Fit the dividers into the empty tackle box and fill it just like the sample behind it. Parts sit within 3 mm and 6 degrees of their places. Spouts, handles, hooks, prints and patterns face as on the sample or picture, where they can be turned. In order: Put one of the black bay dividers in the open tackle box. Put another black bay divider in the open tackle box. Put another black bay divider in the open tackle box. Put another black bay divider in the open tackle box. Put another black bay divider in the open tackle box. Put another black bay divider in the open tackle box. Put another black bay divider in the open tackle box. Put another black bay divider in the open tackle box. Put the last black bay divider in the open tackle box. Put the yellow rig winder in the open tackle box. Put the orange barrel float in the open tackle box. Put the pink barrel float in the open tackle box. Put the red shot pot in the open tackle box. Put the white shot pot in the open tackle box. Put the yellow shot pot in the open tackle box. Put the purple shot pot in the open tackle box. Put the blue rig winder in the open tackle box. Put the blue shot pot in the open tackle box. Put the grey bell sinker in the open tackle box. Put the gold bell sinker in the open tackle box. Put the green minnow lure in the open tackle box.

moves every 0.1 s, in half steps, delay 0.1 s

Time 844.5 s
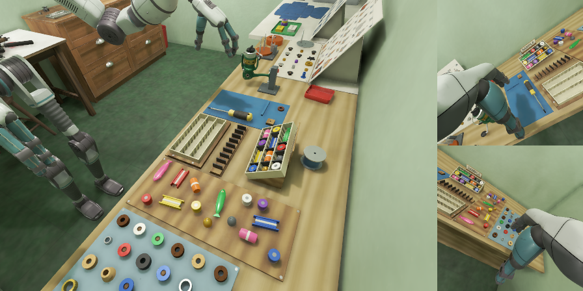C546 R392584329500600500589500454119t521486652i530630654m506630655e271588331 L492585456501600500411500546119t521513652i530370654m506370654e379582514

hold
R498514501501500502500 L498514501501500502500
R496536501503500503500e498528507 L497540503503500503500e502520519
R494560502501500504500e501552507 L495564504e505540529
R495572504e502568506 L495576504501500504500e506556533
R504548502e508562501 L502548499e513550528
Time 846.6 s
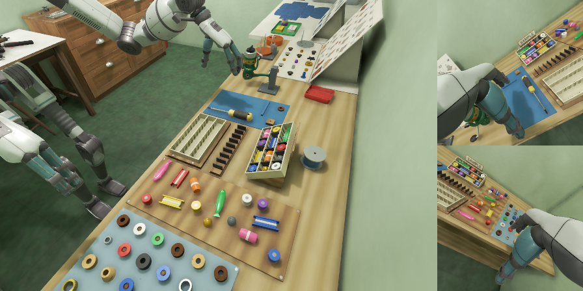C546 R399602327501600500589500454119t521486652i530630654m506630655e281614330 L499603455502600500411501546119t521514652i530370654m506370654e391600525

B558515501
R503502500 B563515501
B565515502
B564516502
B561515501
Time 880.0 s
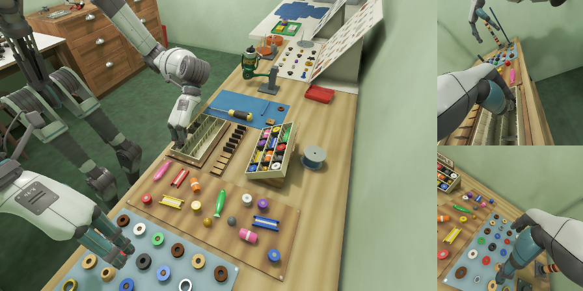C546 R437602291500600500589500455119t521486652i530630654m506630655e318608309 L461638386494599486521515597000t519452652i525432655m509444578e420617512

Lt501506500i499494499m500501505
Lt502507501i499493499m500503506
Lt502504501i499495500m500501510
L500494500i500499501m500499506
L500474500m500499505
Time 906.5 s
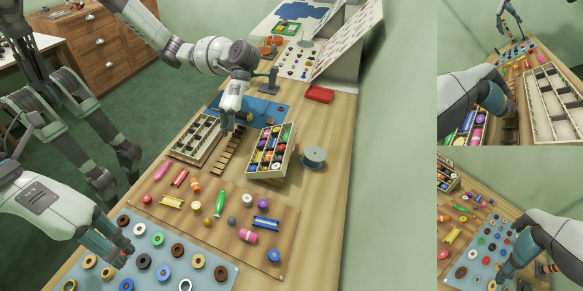C546 R437602291500600500589500455119t521486652i530630654m506630655e318608309 L505630393493599485521516597002t521458654i524426655m509446593e444608504

L522526506
L503532500
L500528500
L500516500
L500506500
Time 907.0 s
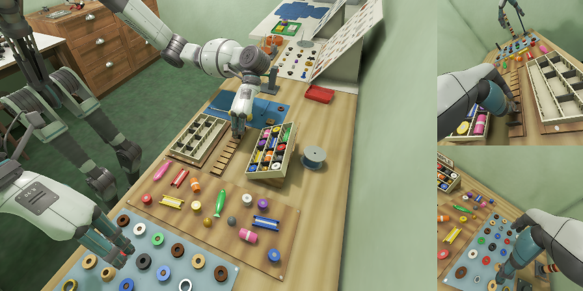C546 R437602291500600500589500455119t521486652i530630654m506630655e318608309 L511636396492599486521515597002t521458654i524426655m509446593e446607503

hold
Lt500502500
hold
Lt500497500i500501500
Lt500496500i500503500
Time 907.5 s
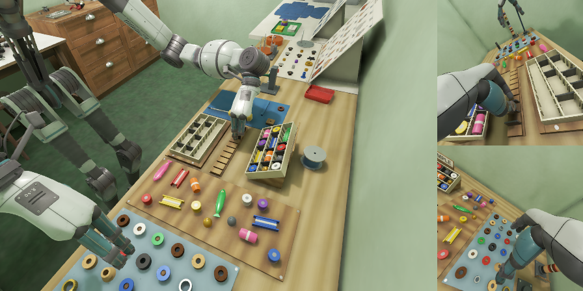C546 R437602291500600500589500455119t521486652i530630654m506630655e318608309 L511637396493599486521515597001t521457653i524426655m509446593e446607503

Lt500496500
Lt500495500i500504500
Lt500496500i500504500
Lt500496500
Lt500499499i500501499
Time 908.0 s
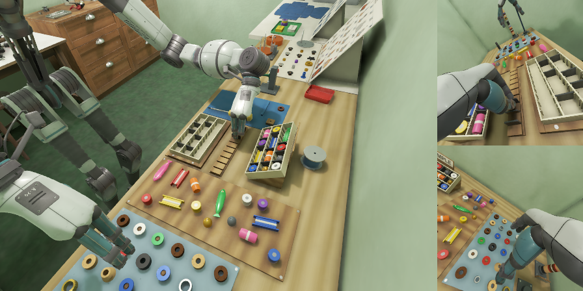C546 R437602291500600500589500455119t521486652i530630654m506630655e318608309 L512637396493599486521515597000t522452653i524430655m509446593e446607503

Lt500492497i501507497m500500498
Lt501486495i502513495m500501496
Lt502483494i503516494
L500492500m500500496
L500472500m500500496
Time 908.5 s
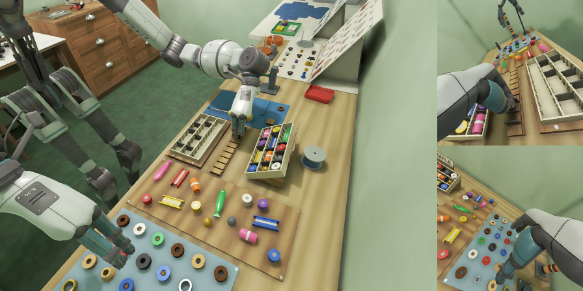C546 R437602291500600500589500455119t521486652i530630654m506630655e318608309 L512637396493599486521515597000t521450653i525432654m509446590e446607503

L492454499m500500496
L470452501m500500496
L440464501
L406482503m500500496
L396500503e440524537
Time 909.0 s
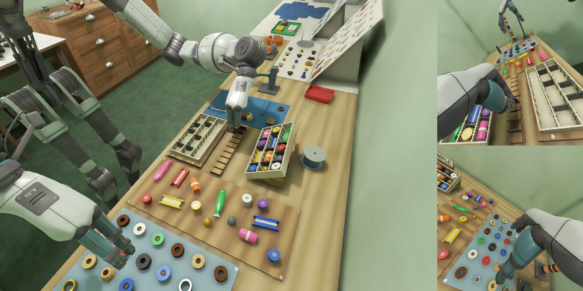C546 R437602291500600501589500455119t521486652i530630654m506630655e318608309 L506628396493599486520515597000t521449653i525432654m509446584e445606506

L414516504m500500496
L447520501
L477514500500500500500i502514495m500499498
hold
hold
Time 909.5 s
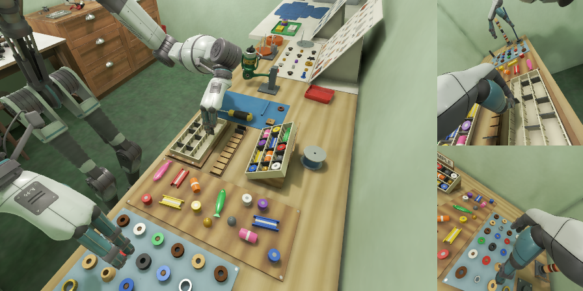C546 R437602291500600500589500455119t521486652i530630654m506630655e318608309 L487630396493599486520515597000t521449653i525432654m509446579e434610513

hold
L501506502498500504500
L502510503
L501512502
L500510500498502501500
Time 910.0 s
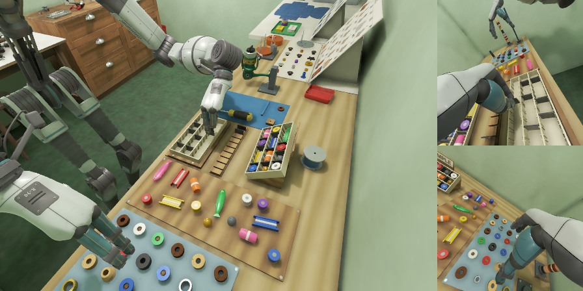C546 R437602291500600500589500455119t521486652i530630654m506630655e318608309 L488631397492599485520516597000t521449653i525432654m509445579e434611513

hold
L500504500500500500500
hold
hold
L500514500t504482493i503517493m500499500
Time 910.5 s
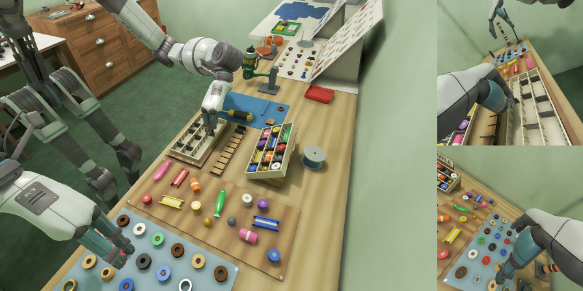C546 R437602291500600500589500455119t521486652i530630654m506630655e318608309 L488632396491598485520517596000t521449653i525432654m509445579e434611513

L500524500t504477490i504522490
L500530500i504523490
L500530500t504477490
L498532501
L500530500
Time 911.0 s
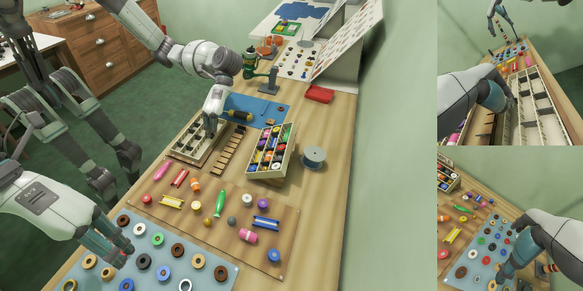C546 R437602291500600500589500455119t521486652i530630654m506630655e318608309 L488636396491598485521517596000t521448652i525432654m509444579e432611513

L500530500
L500538500t503477490
L500538500
hold
hold
